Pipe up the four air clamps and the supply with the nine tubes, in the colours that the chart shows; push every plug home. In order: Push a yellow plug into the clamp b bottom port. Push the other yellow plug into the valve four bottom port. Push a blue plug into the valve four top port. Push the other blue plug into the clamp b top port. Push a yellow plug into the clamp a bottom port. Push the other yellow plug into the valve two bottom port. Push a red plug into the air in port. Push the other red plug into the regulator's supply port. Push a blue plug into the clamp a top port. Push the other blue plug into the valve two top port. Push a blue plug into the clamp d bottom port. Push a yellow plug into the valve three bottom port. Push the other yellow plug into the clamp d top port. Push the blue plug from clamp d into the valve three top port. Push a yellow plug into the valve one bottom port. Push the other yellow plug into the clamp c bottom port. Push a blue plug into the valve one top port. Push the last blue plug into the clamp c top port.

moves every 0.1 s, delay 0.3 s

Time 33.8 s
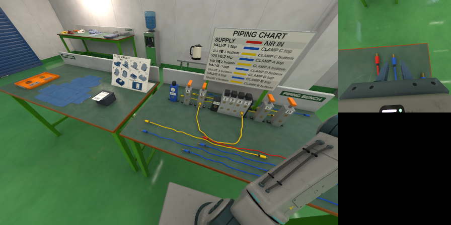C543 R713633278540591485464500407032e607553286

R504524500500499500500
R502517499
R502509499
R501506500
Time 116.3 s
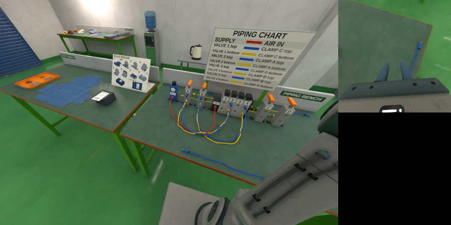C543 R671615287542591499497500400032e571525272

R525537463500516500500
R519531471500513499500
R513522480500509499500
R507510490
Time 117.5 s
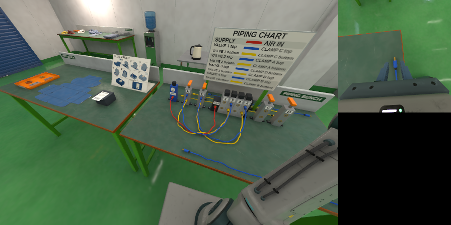C543 R689634261540590484462500408032e591536278

R500522500
R501514499
R501507500
R501505499
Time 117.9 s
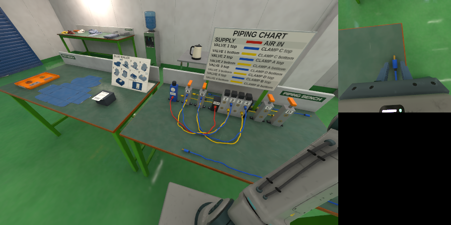C543 R688645262539591484463500407032e596540279

hold
R500502500500500500469
hold
hold
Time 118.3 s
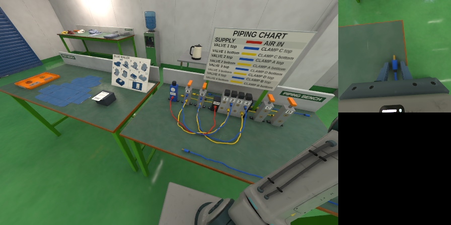C543 R689647261540590484463500407032e597540279

hold
hold
hold
R501493503500498500500
R500482507500495500500
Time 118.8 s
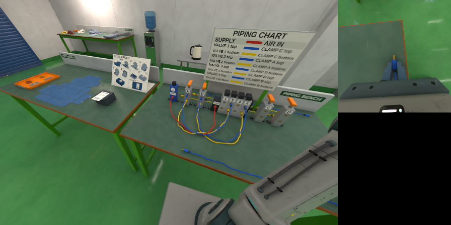C543 R689647261540590484463500407013e597540279

R500464514500491500500
R499454521500487500500
R499458534500481500500
R497471547500475500500
R496484560500469501500
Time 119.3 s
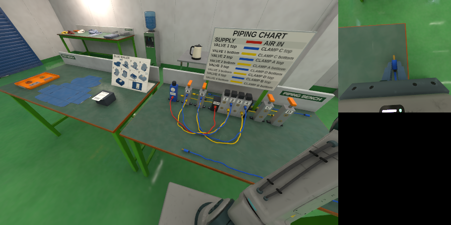C543 R689638265541590488471500404013e591535276

R496492568500466500500
R496497572500465500500
R496499572500465500500
R496498572501464501500
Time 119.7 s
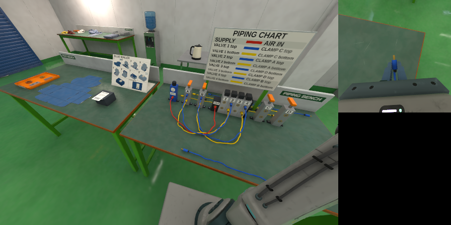C543 R688627285542591502507500400013e587532273

R496497572501464500500
R495498571501465500500
R493499571501467500500
R488503568501470500500
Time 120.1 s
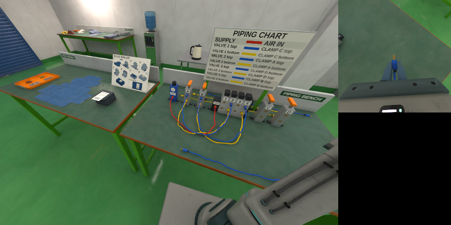C543 R686626313536591522553499415013e592535274

R484506564501475500500
R482511557500480500500
R484514551500485500500
R492518540500491500500
